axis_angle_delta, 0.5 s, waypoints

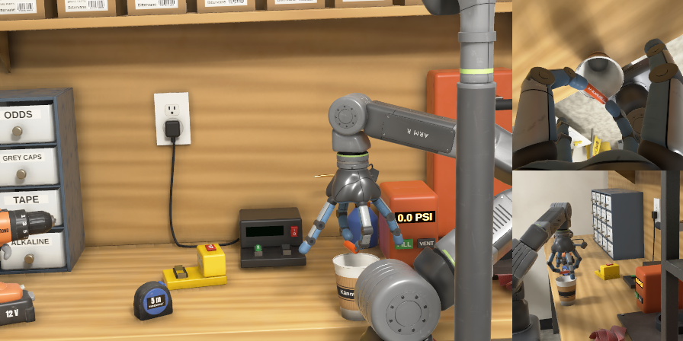R 57 -232 143, 0 0 -100, -23 97 0, 42, tips 0 -30 133, 90 0 145, 1 28 133, -100 0 141. Camera 265 1324 611, -2 -98 -20, -100 3 -4

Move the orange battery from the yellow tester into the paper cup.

position: -0.2 -0.1 -1.2; rotation: 0.84 0.33 -0.42 0.1; gripper: 2.8; thumb: 0.0 0.9 -0.5; index: 0.0 0.0 0.0; middle: 0.0 -1.4 -0.7; ring: -0.1 0.0 -0.1
